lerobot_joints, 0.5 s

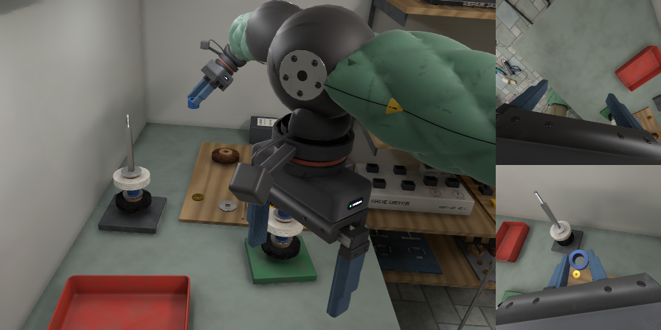R joints 108 23 97 105 -61 -91 64, 443 -944 317, 68 -18 -71, -25 -97 0, 33. L joints 106 12 -89 78 104 -97 67, 826 -125 474, 0 0 -100, 0 -100 0, 110. Torso joints 718. Base. Camera 1091 112 777, -56 -68 -48, -79 61 6
{"right_j1.pos": 107.9, "right_j2.pos": 22.9, "right_j3.pos": 96.9, "right_j4.pos": 104.9, "right_j5.pos": -60.7, "right_j6.pos": -91.5, "right_j7.pos": 63.7, "right_grip.pos": 30, "left_j1.pos": 106.0, "left_j2.pos": 12.3, "left_j3.pos": -88.8, "left_j4.pos": 78.2, "left_j5.pos": 104.1, "left_j6.pos": -97.3, "left_j7.pos": 67.0, "left_grip.pos": 100, "t1.pos": 718.2, "forward.pos": 0.0, "left.pos": 0.0, "turn_left.pos": 0.0}

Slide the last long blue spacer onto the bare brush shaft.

{"right_j1.pos": 109.8, "right_j2.pos": 17.9, "right_j3.pos": 94.6, "right_j4.pos": 97.0, "right_j5.pos": -64.7, "right_j6.pos": -92.9, "right_j7.pos": 68.9, "right_grip.pos": 0, "left_j1.pos": 106.0, "left_j2.pos": 12.3, "left_j3.pos": -88.8, "left_j4.pos": 78.2, "left_j5.pos": 104.1, "left_j6.pos": -97.3, "left_j7.pos": 67.1, "left_grip.pos": 100, "t1.pos": 718.3, "forward.pos": 0.0, "left.pos": 0.0, "turn_left.pos": 0.0}
